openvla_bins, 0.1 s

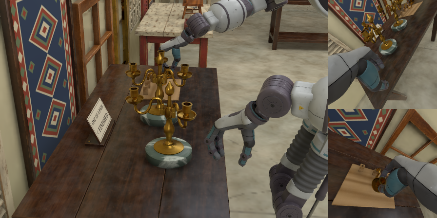R 19 -190 1887, -8 90 44, -93 -22 29, 10, tips 20 41 152, 30 79 154, 5 62 152. L 190 133 1140, 0 90 43, 81 25 -53, 50, tips 21 -23 153, 30 -93 154, 6 -93 154. Camera 741, 1 -90 -43

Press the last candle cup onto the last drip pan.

128 129 129 128 128 128 0 128 128 128 128 128 128 128 128 128 128 128 128 128 128 128 107 128 128 128 128 128 128 128 128 128
